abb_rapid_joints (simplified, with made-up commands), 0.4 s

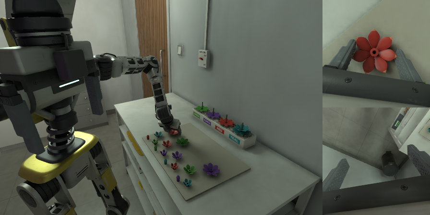R joints 145 48 -114 110 -51 97 -123, 349 -203 450, 0 0 -100, 0 100 0, 110. L joints 73 73 -124 114 -142 76 150, 291 455 29, 4 54 -84, 100 -8 0, 73. Torso joints 469. Base. Camera 583 -373 583, -37 83 -41, 92 38 -5
T_ROB_R: MoveAbsJ [144.8,48.2,-113.6,109.9,-51.1,97.0,-123.5], v10, fine, tool0;
T_ROB_R: g_MoveTo 110.0;
T_ROB_L: MoveAbsJ [73.4,73.2,-123.8,113.9,-142.1,75.7,149.9], v10, fine, tool0;
T_ROB_L: g_MoveTo 72.8;
Set_torso [468.7];
Set_base [0.0,0.0,0.0];

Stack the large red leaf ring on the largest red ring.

T_ROB_L: MoveAbsJ [79.1,76.6,-120.6,109.8,-141.5,70.0,128.4], v200, fine, tool0;
T_ROB_L: g_MoveTo 67.9;
Set_base [0.1,-0.1,0.0];
